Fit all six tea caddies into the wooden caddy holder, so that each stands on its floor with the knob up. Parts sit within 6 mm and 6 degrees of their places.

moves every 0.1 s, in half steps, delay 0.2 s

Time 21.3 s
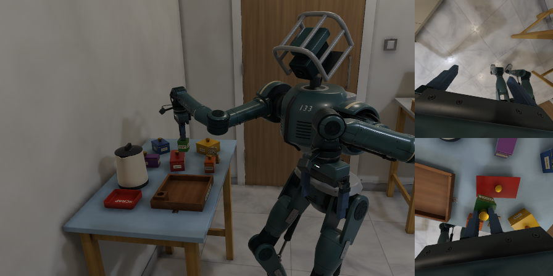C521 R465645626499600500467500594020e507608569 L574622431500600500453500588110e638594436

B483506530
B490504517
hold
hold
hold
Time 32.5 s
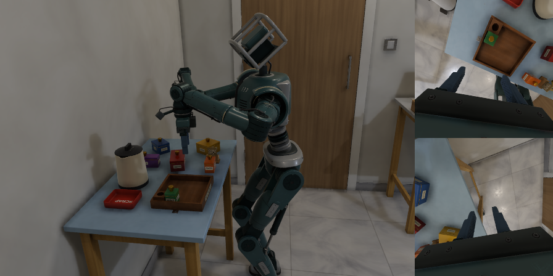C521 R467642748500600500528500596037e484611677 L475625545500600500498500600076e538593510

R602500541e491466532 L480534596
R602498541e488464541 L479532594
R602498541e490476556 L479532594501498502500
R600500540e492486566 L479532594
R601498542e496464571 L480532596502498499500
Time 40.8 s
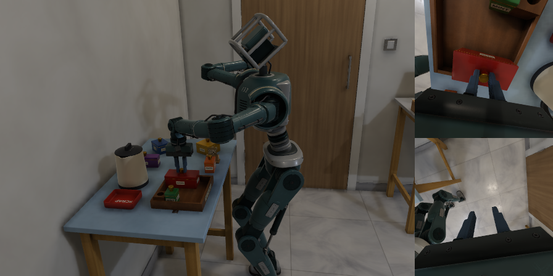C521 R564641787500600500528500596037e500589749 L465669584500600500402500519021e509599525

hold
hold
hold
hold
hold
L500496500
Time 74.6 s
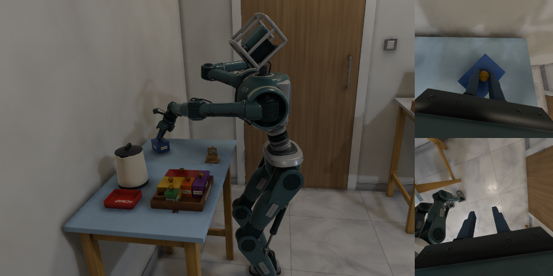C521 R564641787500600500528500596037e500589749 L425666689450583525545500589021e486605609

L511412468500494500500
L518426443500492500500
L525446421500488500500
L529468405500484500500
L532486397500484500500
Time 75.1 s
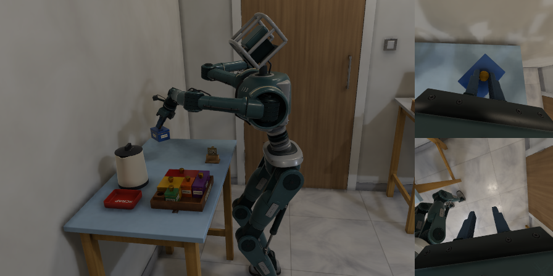C521 R564641788500600500528500596037e500589749 L428647682449583523542500591021e483592600

L533498394500484500500
L533500394500482500500
L533500394497482499500
L533502394497484499500
L533502394500484500500
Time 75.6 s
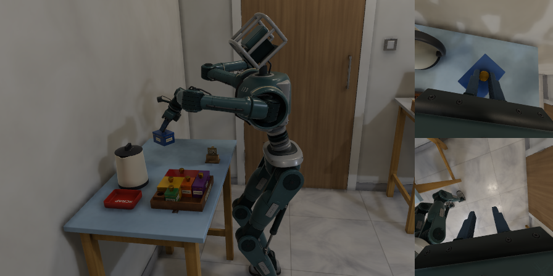C521 R564641787500600500528500596037e500589749 L437642652446583515527500596021e484585574

L533502394500482500500
L533502392499482498500
L534502396499482498500e544494416
L533502394500482500500e551496417
L533502394500484500500e557500421
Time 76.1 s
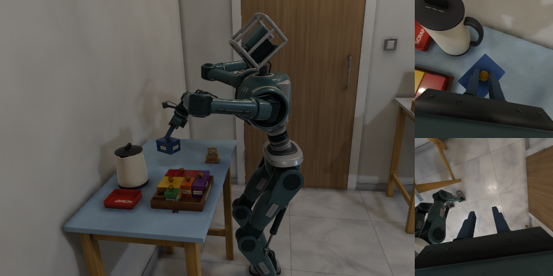C521 R564641787500600500528500596037e500589749 L447643624445583507512500599021e491583550

L534500396500484500500
L535500394500482500500
L533500394498482501500
L532500397497484499500
L533500399499484498500
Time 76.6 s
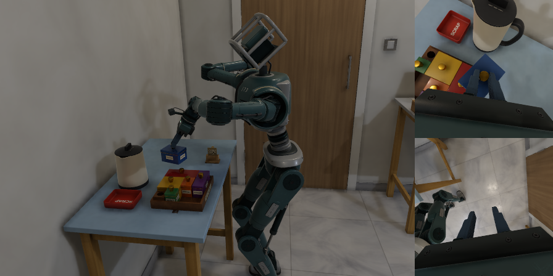C521 R564641787500600500528500596037e500589749 L456643595444583498496499600021e508584528

L535500398500484500500
L534500396500482500500
L532500397500482500500
L533502399500484500500
L533506399500484500500
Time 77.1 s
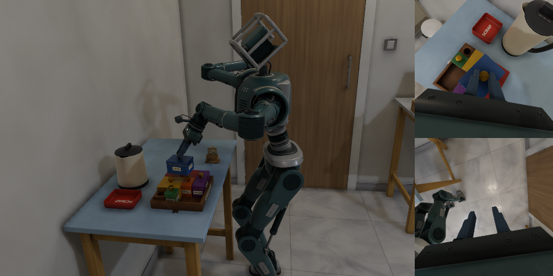C521 R564641787500600500528500596037e500589749 L465643567445583489480500598021e534592511

L529514411500486500500
L521522429498488501500
L512530459498492501500
L504530483
L503520497
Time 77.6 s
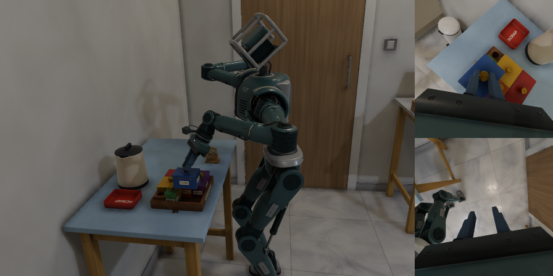C521 R565641787500600500528500596037e500589749 L473646545447583483469500595021e559603506

hold
L500500500
hold
hold
hold
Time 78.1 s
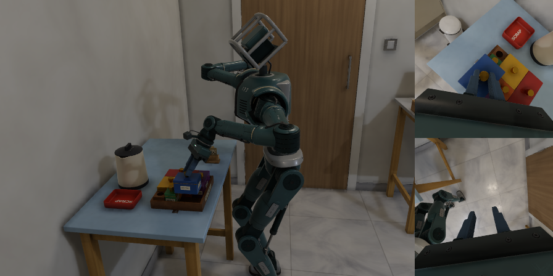C521 R564641787500600500528500596037e500589749 L473651543447583482468500595021e562604507

L505502507
L509504512502498499500
L507512508
L501518504500500500500
L499530503
L499540503
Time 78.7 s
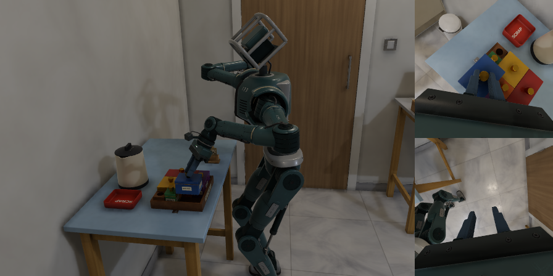C521 R564641787500600500528500596037e500589749 L475653544448583482467500594021e561604507

L499540503
L499536503
L500534500
L500532500
L500522500
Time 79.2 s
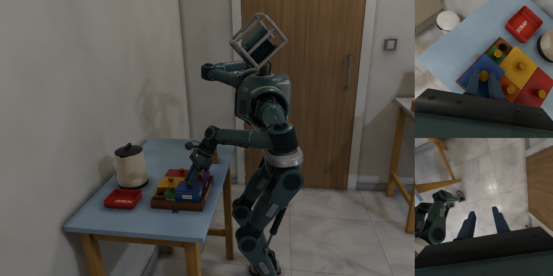C521 R564641787500600500528500596037e500589749 L474663545447583482467500594021e559603506

L500510500
L500504500
hold
hold
L500500500500500500517
hold
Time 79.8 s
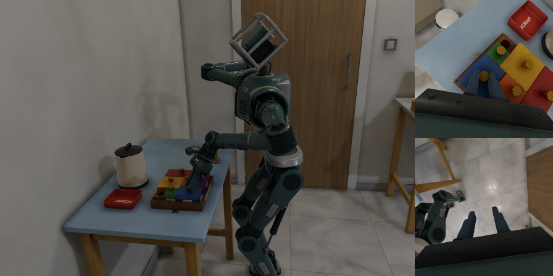C521 R564641787500600500528500596037e500589749 L474667545447583482467500594021e558603506

hold
hold
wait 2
L500496500
L500488500
L500472500
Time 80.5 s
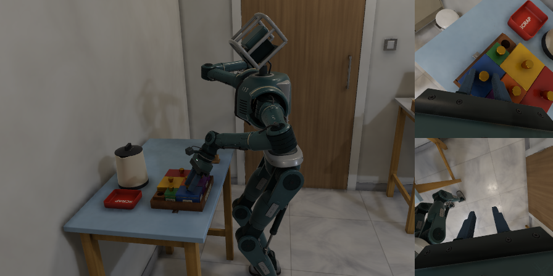C521 R564641787500600500528500596037e500589749 L474667545447583482467500594038e558603506

L500454500
L500436504
L496418510
L485418523500500500527
L471430541
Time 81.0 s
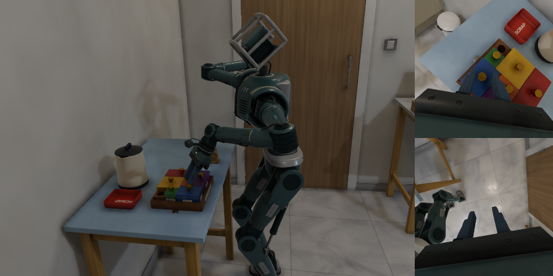C521 R564641787500600500528500596037e500589749 L474657545447583482467500594038e560603506

Re499500498 L464448551e419460508
L465470548
L472482539
L481494529
L489498515
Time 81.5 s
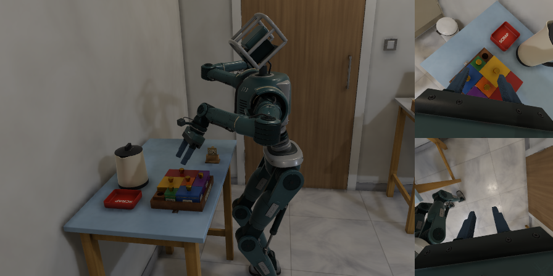C521 R564641787500600500528500596037e500589748 L467640555447583482467500594065e544596508

L496500506
hold
hold
hold
hold
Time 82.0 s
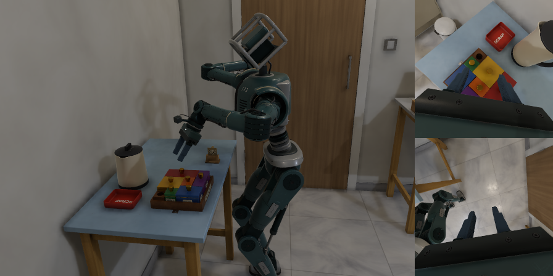C521 R564641787500600500528500596037e500589749 L464640560447583482467500594065e538593510

hold
hold
hold
hold
hold
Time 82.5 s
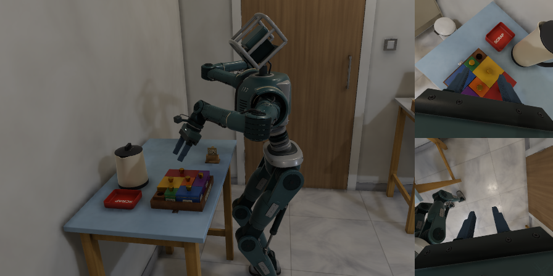C521 R564641787500600500528500596037e500589749 L464640560447583482467499594065e539593510

done
